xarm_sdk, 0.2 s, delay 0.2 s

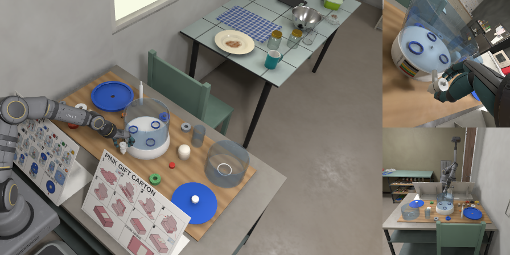R 572 -7 118, -1 0 -100, 80 -60 0, 38, tips 12 14 105, 20 64 106, 6 64 105. Base. Camera -45 -706 1317, 57 34 -75, 62 -78 11
arm.set_servo_cartesian([572.0, -7.3, 118.1, -179.8, 0.3, 53.2])
arm.set_gripper_position(400)
arm.move_thumb(12.5, 13.8, 104.8)
arm.move_index(20.4, 64.4, 105.6)
arm.move_middle(5.5, 64.4, 105.3)
base.move(0.0, 0.0, 0.0)

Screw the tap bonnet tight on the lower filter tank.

arm.set_servo_cartesian([572.5, -7.2, 118.5, -179.9, 0.2, 53.9])
arm.set_gripper_position(317)
arm.move_thumb(12.5, 18.8, 104.8)
arm.move_index(20.4, 59.4, 105.6)
arm.move_middle(5.5, 60.4, 105.3)
